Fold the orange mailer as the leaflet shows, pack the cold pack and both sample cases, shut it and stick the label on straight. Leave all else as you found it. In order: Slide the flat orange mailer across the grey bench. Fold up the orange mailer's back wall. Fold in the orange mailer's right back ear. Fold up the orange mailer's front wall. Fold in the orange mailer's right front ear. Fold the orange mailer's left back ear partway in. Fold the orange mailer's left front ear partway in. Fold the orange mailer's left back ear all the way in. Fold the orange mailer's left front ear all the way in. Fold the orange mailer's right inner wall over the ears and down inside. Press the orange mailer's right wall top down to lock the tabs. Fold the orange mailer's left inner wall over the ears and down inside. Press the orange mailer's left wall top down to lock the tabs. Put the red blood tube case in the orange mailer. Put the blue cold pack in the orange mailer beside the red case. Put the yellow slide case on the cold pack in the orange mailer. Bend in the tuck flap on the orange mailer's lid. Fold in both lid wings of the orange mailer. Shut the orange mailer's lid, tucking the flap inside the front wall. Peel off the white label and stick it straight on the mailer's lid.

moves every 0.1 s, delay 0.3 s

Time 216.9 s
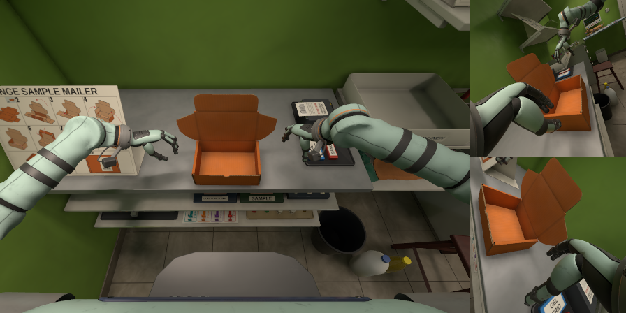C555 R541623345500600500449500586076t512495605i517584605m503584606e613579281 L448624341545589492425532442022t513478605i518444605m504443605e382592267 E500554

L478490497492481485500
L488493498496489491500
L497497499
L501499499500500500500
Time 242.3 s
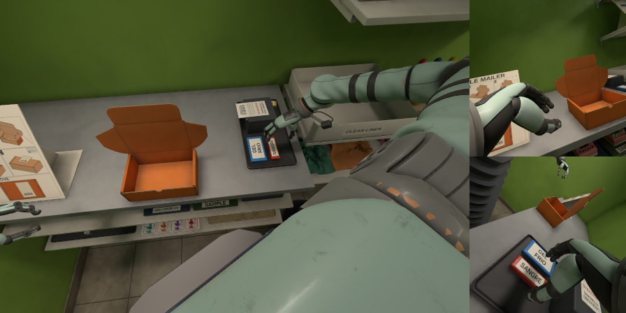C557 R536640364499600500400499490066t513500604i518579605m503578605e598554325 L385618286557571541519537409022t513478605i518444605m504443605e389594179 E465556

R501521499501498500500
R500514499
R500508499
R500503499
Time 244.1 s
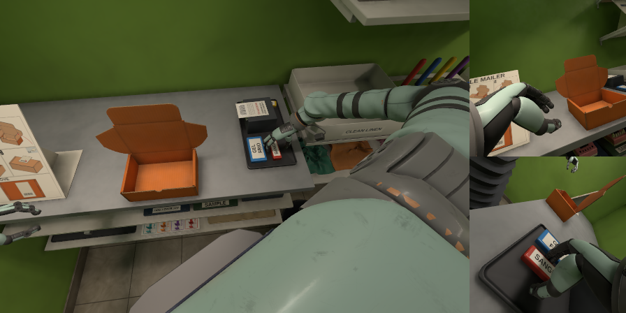C557 R536655364500600500401500487053t513507604i518573606m503573605e594567325 L385618286557571541519537409022t513478605i518444605m504443605e389594179 E465556

R501501499t500503500i500497500m500499500
R500502499t500510499i500493499m500497500
Rt501517497i500489498m500494499
Rt501519496i500488498m500492499
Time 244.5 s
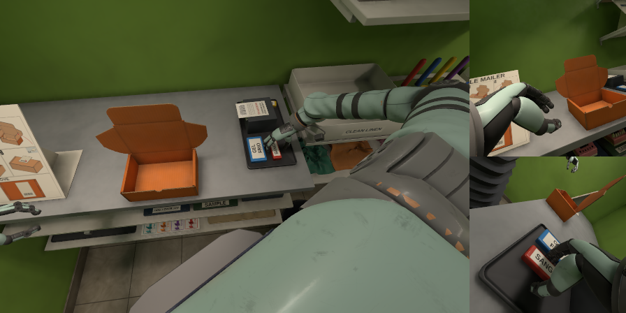C557 R536656364500600500401500487047t513510604i518570606m503569605e594568325 L385618286557571541519537409022t513478605i518444605m504443605e389594179 E465556

R501499499t501515497i500489499m500492499
Rt501512497i500489498m500494499
hold
Rt501514496i499488497m500493499
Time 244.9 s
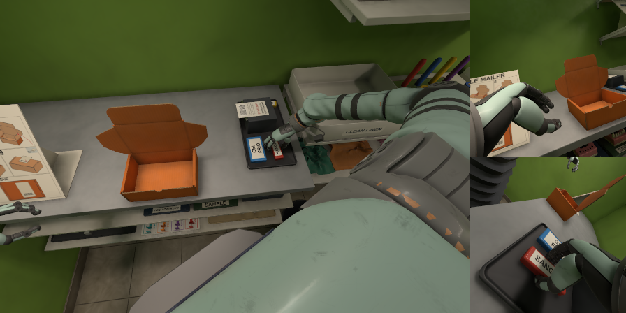C557 R536657364500600500401500487028t513522603i518562604m503564604e594568325 L385618286557571541519537409022t513478605i518444605m504443605e389594179 E465556

Rt501515496i499488498
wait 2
R501496500
R501491500
R500484499
R499478499
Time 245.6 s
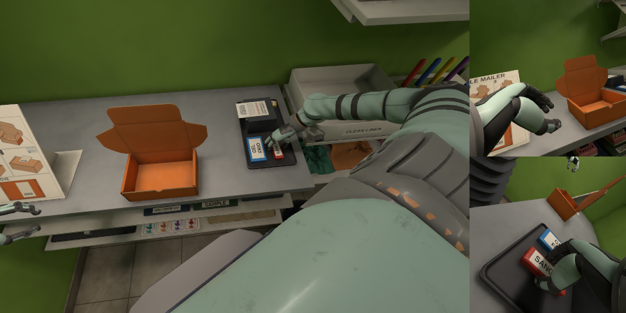C557 R536657364500600500401500487027t513522604i517561605m503562605e594568325 L385618286557571541519537409022t513478605i518444605m504443605e389594179 E465556

R500471499e505476501
R500467499e504472502
R500475499
R500489499
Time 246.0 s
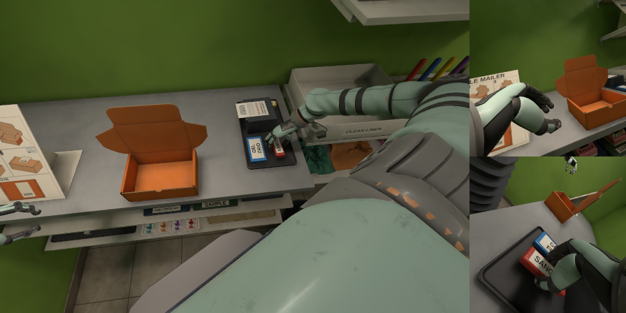C557 R536651364500600500401500487027t513522604i517561605m503562605e596564325 L385618286557571541519537409022t513478605i518444605m504443605e389594179 E465556

hold
hold
hold
hold
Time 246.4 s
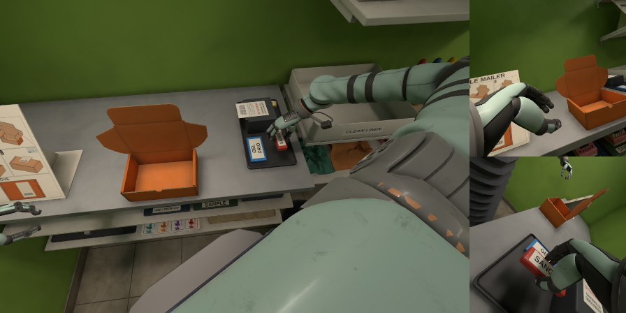C557 R536641365500600500401500487027t513522604i517561605m503562605e597555325 L385618286557571541519537409022t513478605i518444605m504443605e389594179 E465556

hold
R499498498
hold
hold
R483485487500503500500
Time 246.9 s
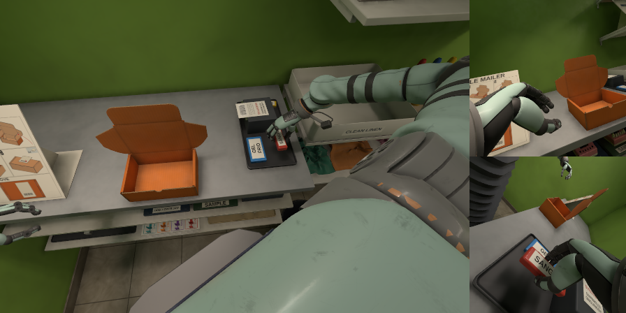C557 R536642364500600500401500487027t513522604i517561605m503562605e597555325 L385618286557571541519537409022t513478605i518444605m504443605e389594179 E465556

R466473474500507500500
R460472469500507500500
R457475468500505501500
R454482469500504501500
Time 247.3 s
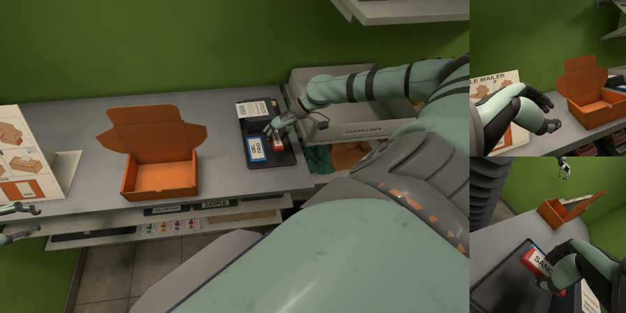C557 R531638361500600500400500490027t513522604i517561605m503562605e597553325 L385618286557571541519537409022t513478605i518444605m504443605e389594179 E465556

R452489470
R451493471
R450495472499500500500
R449496475
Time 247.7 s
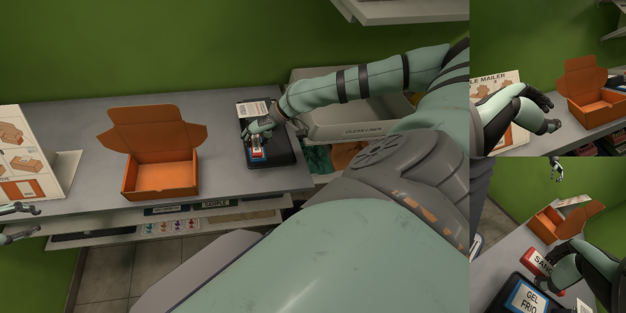C556 R514630349500600501400500498027t513522604i517561605m503562605e595547329 L385618286557571541519538409022t513478605i518444605m504443605e389594180 E465556

R448497479
R446498485
R445499491
R445500495
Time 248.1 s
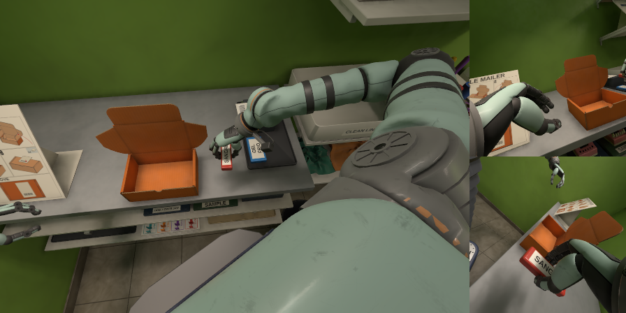C557 R489628336501600500400501498027t513522604i517561605m503562605e583560336 L385618286557571541519537409022t513478605i518444605m504443605e389594179 E465556

R444501497
R443501497
R444501497
R444501498
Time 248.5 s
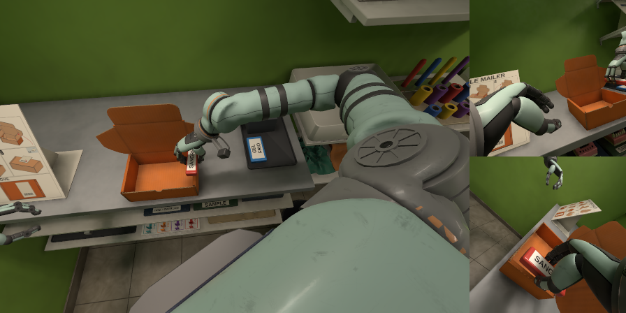C557 R464628332501600500400501498027t513522604i517561605m503562605e562573343 L385618286557571541519537409022t513478605i518444605m504443605e389594179 E465556

R446503498
R459515500
R473525503
R488518503
